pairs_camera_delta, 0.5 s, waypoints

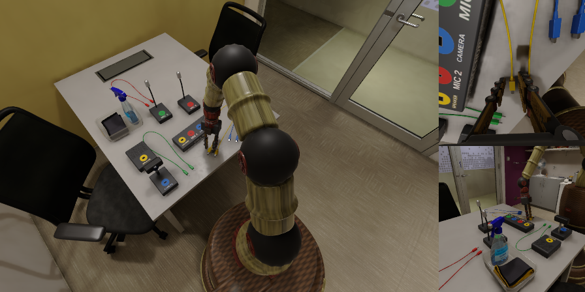R -48 2 1108, -6 68 73, 94 28 -18, 29. Base. Head -31 58. Camera 971, 0 -52 -85

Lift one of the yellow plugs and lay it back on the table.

position x=+0 y=+2 z=+3 rotation rx=+0.2 ry=+0.0 rz=+0.1 grip=-29
